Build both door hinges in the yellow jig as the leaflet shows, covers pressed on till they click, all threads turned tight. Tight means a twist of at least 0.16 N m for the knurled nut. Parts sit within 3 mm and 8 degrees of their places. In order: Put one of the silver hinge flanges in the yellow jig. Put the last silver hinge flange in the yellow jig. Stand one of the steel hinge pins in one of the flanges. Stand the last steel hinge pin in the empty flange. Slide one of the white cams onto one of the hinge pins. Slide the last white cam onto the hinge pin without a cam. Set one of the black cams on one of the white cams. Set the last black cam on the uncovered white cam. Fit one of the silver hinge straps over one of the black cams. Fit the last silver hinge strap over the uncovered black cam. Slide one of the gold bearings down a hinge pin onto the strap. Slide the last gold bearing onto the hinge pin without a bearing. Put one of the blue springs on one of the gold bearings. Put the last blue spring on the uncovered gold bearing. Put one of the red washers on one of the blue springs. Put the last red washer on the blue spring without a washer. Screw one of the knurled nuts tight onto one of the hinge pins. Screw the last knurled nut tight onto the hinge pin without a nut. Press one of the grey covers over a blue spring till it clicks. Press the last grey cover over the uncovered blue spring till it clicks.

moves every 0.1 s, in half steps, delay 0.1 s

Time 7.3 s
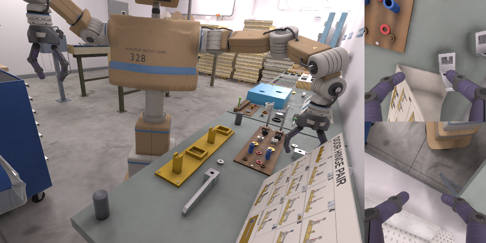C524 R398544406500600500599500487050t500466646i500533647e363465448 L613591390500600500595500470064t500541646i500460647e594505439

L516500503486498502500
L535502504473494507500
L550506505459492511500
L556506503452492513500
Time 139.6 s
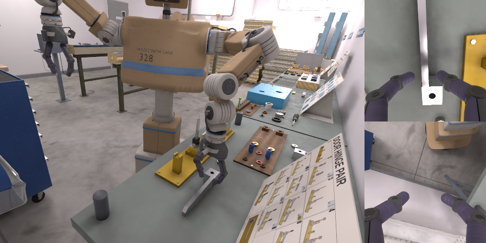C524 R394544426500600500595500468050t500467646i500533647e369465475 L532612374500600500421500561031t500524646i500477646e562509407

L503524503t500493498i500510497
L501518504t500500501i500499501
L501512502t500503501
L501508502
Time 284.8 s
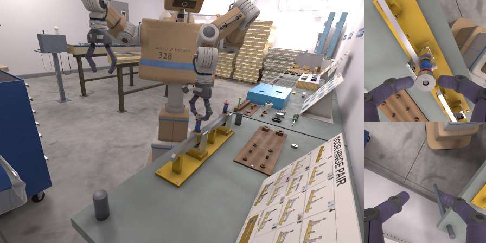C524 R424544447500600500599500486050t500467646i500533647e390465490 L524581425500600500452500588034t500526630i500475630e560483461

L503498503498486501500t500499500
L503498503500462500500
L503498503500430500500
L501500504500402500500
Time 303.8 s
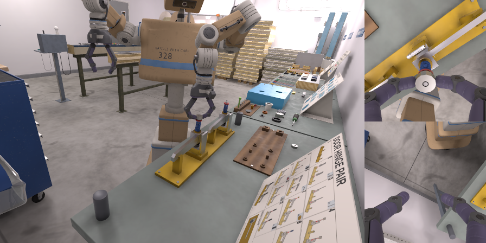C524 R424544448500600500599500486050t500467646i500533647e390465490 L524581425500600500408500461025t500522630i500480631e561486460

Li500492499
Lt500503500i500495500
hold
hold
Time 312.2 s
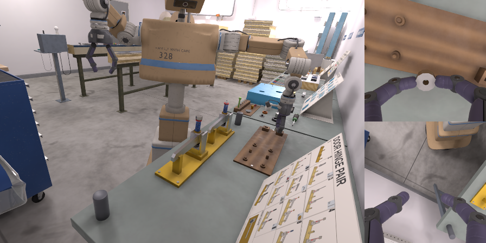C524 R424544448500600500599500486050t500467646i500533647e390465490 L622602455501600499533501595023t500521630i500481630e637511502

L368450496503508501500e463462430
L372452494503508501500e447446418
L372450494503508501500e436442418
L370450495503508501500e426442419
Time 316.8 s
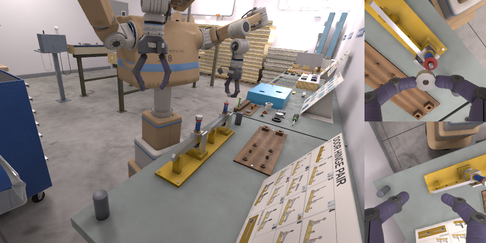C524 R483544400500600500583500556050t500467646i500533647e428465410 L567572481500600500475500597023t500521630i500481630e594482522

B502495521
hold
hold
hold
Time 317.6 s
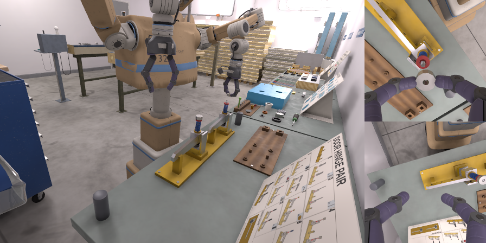C524 R488544399500600500580500561050t500467646i500533647e434465404 L567573483499600500470500595023t500521630i500481630e592482527

L487514493
L492514496499500503500
L496512499
hold
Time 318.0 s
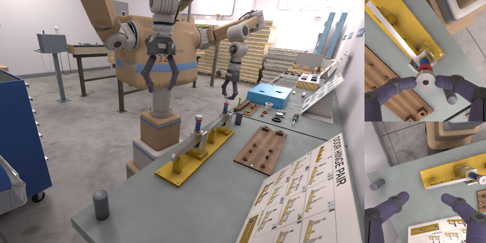C524 R488544398500600500580500560050t500467646i500533647e434465404 L565576482497600500470499595023t500521630i500481630e592484525

L499500503
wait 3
L499498504
L499500504
L499502503
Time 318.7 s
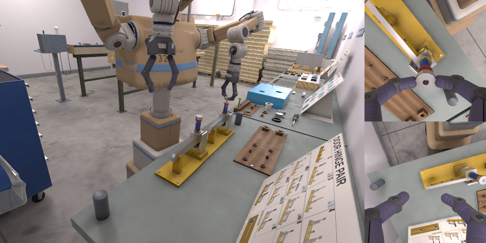C524 R488544399500600500580500560050t500467646i500533647e434465404 L565577482497600500470499595023t500521630i500481630e592485525

L499502503
L499504503
L499504503
L499504503
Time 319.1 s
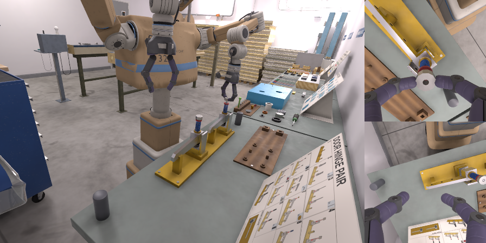C524 R488544399500600500580500560050t500467646i500533647e434465404 L565578482497600500470499595023t500521630i500481630e592486524

L499504503
L499506503
L499504504
hold
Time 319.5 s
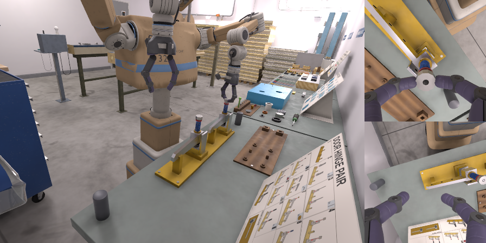C524 R488544399500600500580500560050t500467646i500533647e434465404 L565580482497600500470499595023t500521630i500481630e592487524

L499498503
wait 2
L499498503500526500500
L499498503500558500500
L499498503499588498500e489486491
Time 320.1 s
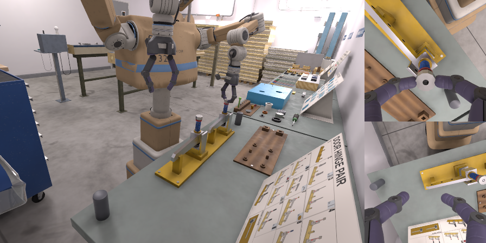C524 R488544399500600500580500560050t500467646i500533647e434465404 L565580482497600500476499597023t500521630i500481630e592487524

L499498503499606498500
L497498505499618498500
L499498504498618501500
L499498504498620501500e491484497
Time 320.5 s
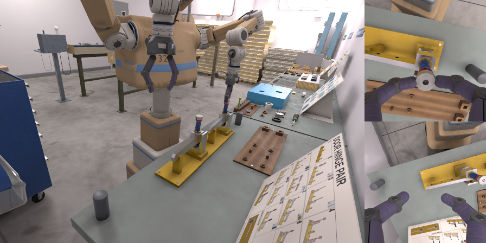C524 R488544398500600500580500560050t500467646i500533647e434465404 L565580482499600501546499589023t500521630i500481630e590485522

L499498504497618499500
L499498504497620499500
L499498504498622501500e492488501
L499498504498620501500
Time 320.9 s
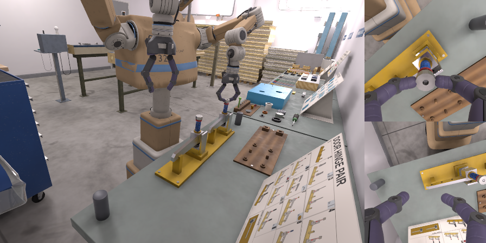C524 R488544399500600500580500560050t500467646i500533647e434465404 L565580482500600500598500522023t500521630i500481630e588482522

L499496504500620500500
L501496504500620500500e490488495
L501498502500622500500
L501498502498622501500
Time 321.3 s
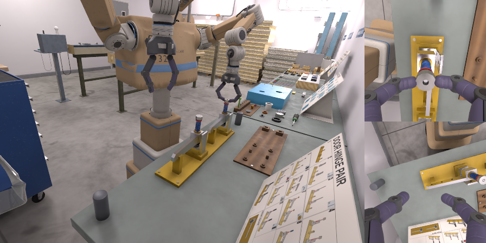C524 R488544398500600500580500560050t500467646i500533647e434465404 L565580482500600500580500440023t500521630i500481630e587479522

L501498502498622501500e491488497
L501498504500618500500
L499498503500618500500e497500497
L499498503498618501500
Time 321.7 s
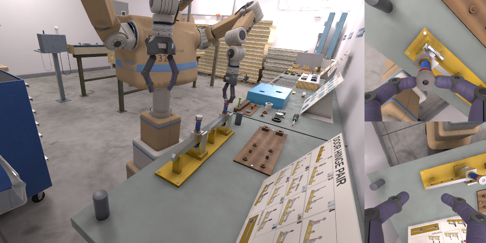C524 R488544399500600500580500560050t500467646i500533647e434465404 L565580482500600500495500400023t500521630i500481630e585476521

L499498503498622501500
L501498502500622500500e499500498
L499498503500622500500e504508499
L499498503500620500500
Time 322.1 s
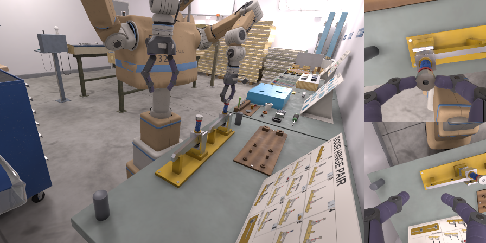C524 R488544399500600500580500560050t500467646i500533647e434465404 L565580482500600500427500432023t500521630i500481630e584476521

L499498503500618500500
L499498503500622500500e501504497
L499498503500618500500
L501498502500598500500
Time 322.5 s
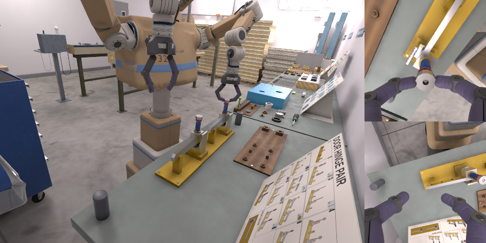C524 R488544398500600500580500560050t500467646i500533647e434465404 L565580482500600500401500512023t500521630i500481630e584476521

L499498503500574500500
L499498503501542502500
hold
hold
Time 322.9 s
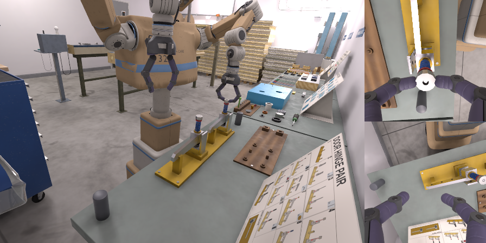C524 R488544399500600500580500560050t500467646i500533647e434465404 L565580482500600500422500562023t500521630i500481630e584475521

hold
Lt500498499i500504498
Lt500501500i500501500
Lt500502500i500498500
L499498503500502500500t500504500i500496500
Lt500504501i500496500
Lt500503500
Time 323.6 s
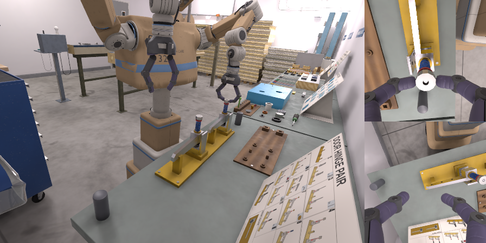C524 R488544399500600500580500560050t500467646i500533647e434465404 L565580482500600500422499563027t500523630i500479631e584475521

Lt500501500i500497500
hold
hold
hold
L499498503497484499500
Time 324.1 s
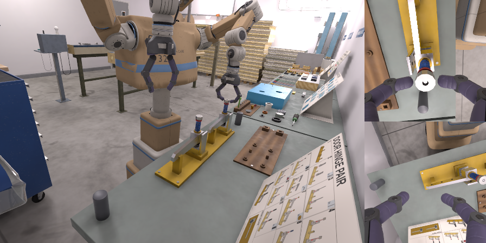C524 R488544398500600500580500560050t500467646i500533647e434465404 L565580482500600500423499563034t500525630i500475631e584475521

L499498503497460499500
L499498504500430500500
L501498504500402500500
L501498502500384500500
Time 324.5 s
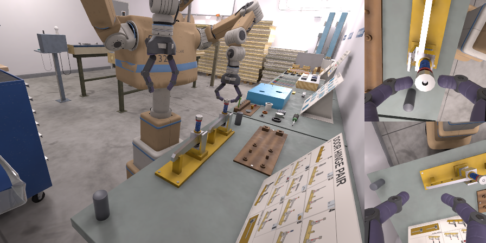C524 R488544399500600500580500560050t500467646i500533647e434465404 L565580482500600500405500531034t500525630i500475631e585477522

L499498503500380500500e508512499
L499498503500376500500
L499498503500376500500
L499500503500380500500
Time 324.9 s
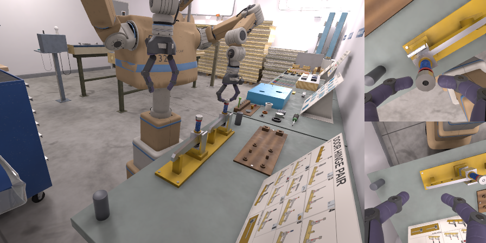C524 R488544399500600500580500560050t500467646i500533647e434465404 L565580482500600500415499447034t500525630i500475631e587479522

L499498503499380498500e506512498
L499498504500376500500
L499498503500380500500
L499498503500380500500e503512497
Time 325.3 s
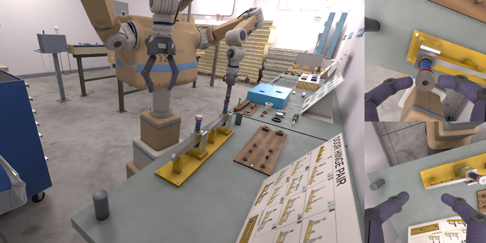C524 R488544398500600500580500560050t500467646i500533647e434465404 L565580482500600499487499401034t500525630i500475631e589482523

L499498503500378500500
L499498503500378500500
L499498503500380500500
L499498503502380499500e503510497
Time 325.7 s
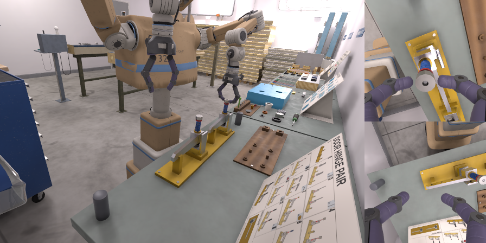C524 R488544399500600500580500560050t500467646i500533647e434465404 L565581482500600499567499426034t500525630i500475631e591485523

L499498503500378500500
L499498503500378500500
L499498503500380500500
L499498503500380500500e504510499
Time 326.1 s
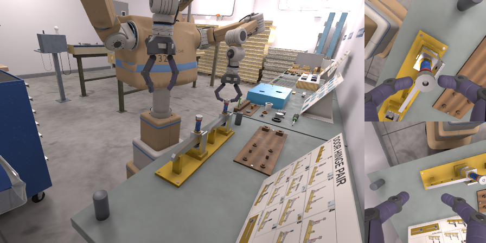C524 R488544399500600500580500560050t500467646i500533647e434465404 L565580482500600500600500505034t500525630i500475631e592488523

L499498503500378500500
L499498503500376500500e497494499
L499498503500378500500
L499498503500380500500e499502498
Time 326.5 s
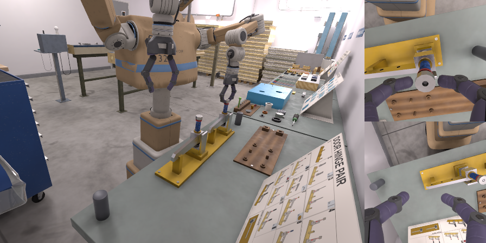C524 R488544399500600500580500560050t500467646i500533647e434465404 L565581482500600500560500580034t500525630i500475631e592489523

L499498503500378500500
L501498502500390500500
L501498504500410500500
L499498504498440501500
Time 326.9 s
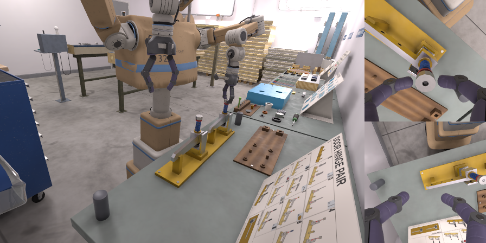C524 R488544399500600500580500560050t500467646i500533647e434465404 L565581482500600500483500598034t500525630i500475631e593490522

L499496503498472501500
L499496503500492500500
L499498503
hold
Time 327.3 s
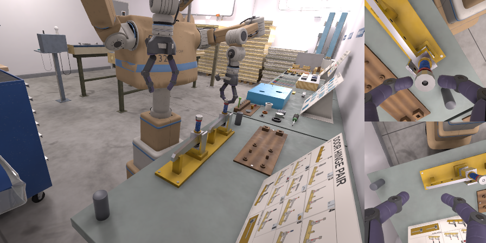C524 R488544399500600500580500560050t500467646i500533647e434465404 L565580482500600500464500593034t500525630i500475631e593491523

Lt500494500i500511500
hold
Li500505500
L499498503500502500500t500501500i500501499
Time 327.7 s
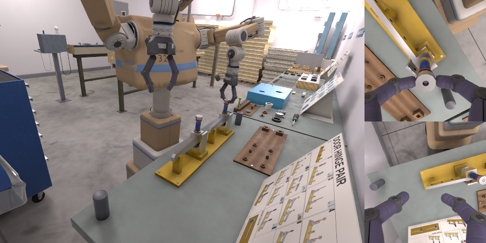C524 R488544398500600500580500560050t500467646i500533647e434465404 L565580482500600500464500593024t500521630i500481632e593491523

L499498503500516500500t500496497i500509495
L499498503500540500500t500491494i500517490e495490497
L499498503500570500500t500487493i500522487
L499496504500598500500
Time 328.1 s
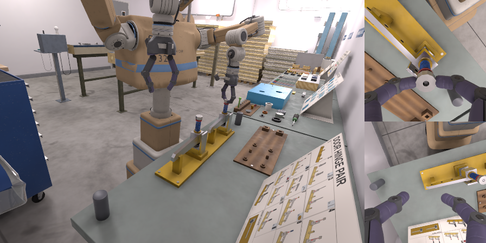C524 R488544398500600500580500560050t500467646i500533647e434465404 L565581482500600500483500599022t500521629i500482630e593491523

L499496504500616500500t500486493i500522487
L499496504500620500500e493486498
L499496503500620500500
L499498503500622500500
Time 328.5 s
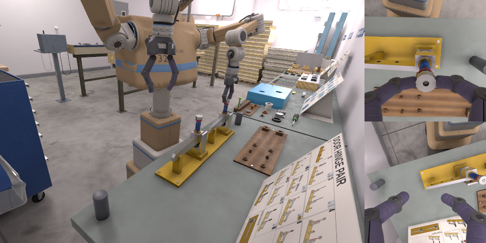C524 R488544399500600500580500560050t500467646i500533647e434465404 L565581482500600500561500580022t500520629i500482630e592488522

L499498503500622500500e493486498
L499496504500622500500
L499498504500620500500
L499498503500622500500
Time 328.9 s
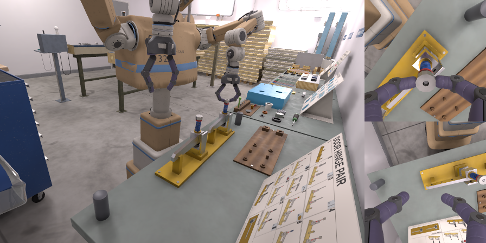C524 R488544398500600500580500560050t500467646i500533647e434465404 L565581482501600500600499504022t500520629i500482630e590485522

L499498503500622500500e490486495
L501498502500624500500
L501496502500624500500
L499496503500624500500t500488494i500522488
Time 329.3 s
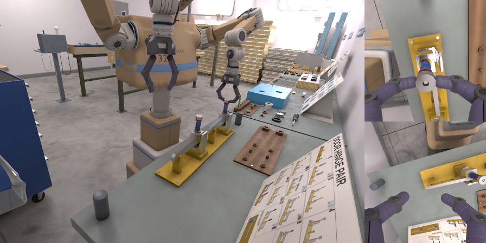C524 R488544399500600500580500560050t500467646i500533647e434465404 L565581482501600500566500425022t500520629i500482630e589483522

L499498504500622500500e491486497
L501498504500622500500
L501498502500620500500
L499498503500622500500e488488495
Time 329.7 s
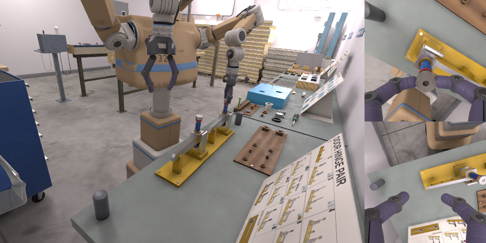C524 R488544399500600500580500560050t500467646i500533647e434465404 L565581482501600500484500401022t500520629i500482631e587480522

L499498503500620500500
L499498503501622502500
L499498503501622502500i500520488
L501498502500622500500
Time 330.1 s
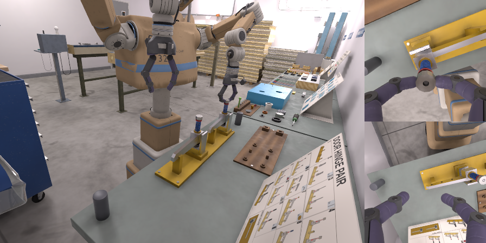C524 R488544398500600500580500560050t500467646i500533647e434465404 L565581482500600500414500449022t500520630i500482631e585477521

L499498503500622500500e499500498
L499498503500624500500
L499498503500612500500
L499498503500590500500
